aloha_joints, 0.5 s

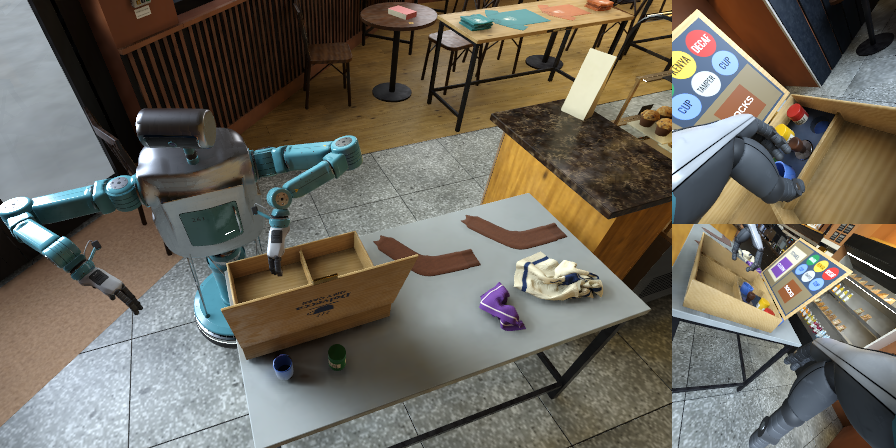R joints 97 95 -78 133 98 -49 -7, 426 -295 158, 10 9 -99, 72 68 14, 96, tips 15 -12 123, 21 106 124, 4 106 125. L joints 133 58 -113 139 68 -62 66, 450 172 158, 0 0 -100, -93 36 0, 40, tips 15 -19 124, 21 -74 125, 4 -74 125. Torso joints 196. Base. Camera 1296 78 1162, -67 23 -70, 35 94 -2
[2.329, 1.020, -1.979, 2.420, 1.192, -1.081, 1.158, 0.42, 0.015, -0.019, 0.124, 0.021, -0.074, 0.125, 0.004, -0.074, 0.125, 1.689, 1.658, -1.368, 2.319, 1.718, -0.848, -0.116, 1.00, 0.015, -0.012, 0.123, 0.021, 0.106, 0.124, 0.004, 0.106, 0.125, 0.196, 0.000, 0.000, 0.000]

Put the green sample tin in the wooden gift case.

[2.328, 1.019, -1.979, 2.418, 1.193, -1.082, 1.157, 0.42, 0.015, -0.018, 0.124, 0.021, -0.073, 0.125, 0.004, -0.074, 0.125, 1.688, 1.656, -1.368, 2.317, 1.719, -0.848, -0.117, 1.00, 0.015, -0.012, 0.123, 0.021, 0.106, 0.124, 0.004, 0.106, 0.125, 0.196, 0.026, -0.124, 0.258]
